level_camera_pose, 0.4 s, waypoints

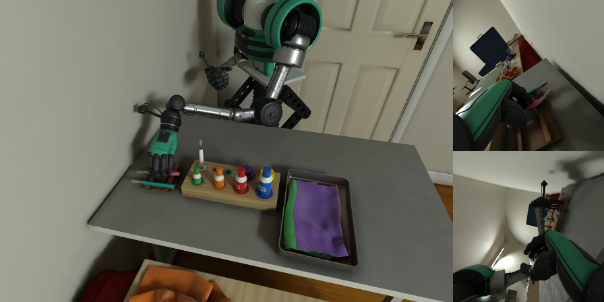R 5 434 1071, 69 -48 -53, -54 14 -83, 18, tips 15 30 125, 21 63 125, 4 63 125, -13 63 121, -28 66 110. L -213 603 662, -10 98 -20, 17 21 96, 8, tips 16 -35 124, 21 -59 126, 4 -57 125, -13 -55 122, -27 -55 109. Base. Camera 630, 1 61 79, 100 -1 0
R501609518569452447446514417018t500500500i500500500m500500500r500500500l500500500 L447651415490598480517521596008t500500500i500500500m500500500r500500500l500500500 B500500500

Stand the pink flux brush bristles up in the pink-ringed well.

Rr500499500l500499500 L449643419486597479515524596000t500488496i499509497m500503499r500502499
